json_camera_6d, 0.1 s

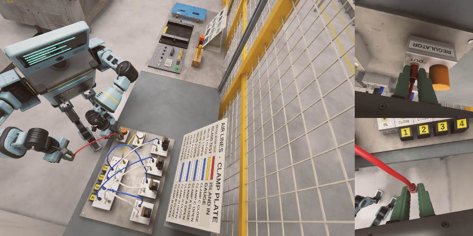R -540 199 868, 17 55 82, -12 84 -53, 15. L -344 116 1044, 48 57 67, 23 -82 53, 15. Base. Camera 1062, 11 -51 -85
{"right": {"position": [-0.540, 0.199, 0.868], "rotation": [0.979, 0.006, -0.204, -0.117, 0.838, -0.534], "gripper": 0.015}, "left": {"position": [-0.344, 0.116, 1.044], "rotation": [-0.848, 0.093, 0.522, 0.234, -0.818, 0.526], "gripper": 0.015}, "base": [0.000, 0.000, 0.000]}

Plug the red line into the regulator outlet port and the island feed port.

{"right": {"position": [-0.539, 0.200, 0.868], "rotation": [0.979, 0.007, -0.204, -0.117, 0.839, -0.532], "gripper": 0.000}, "left": {"position": [-0.346, 0.124, 1.055], "rotation": [-0.854, 0.081, 0.513, 0.237, -0.818, 0.524], "gripper": 0.000}, "base": [0.000, 0.000, 0.000]}
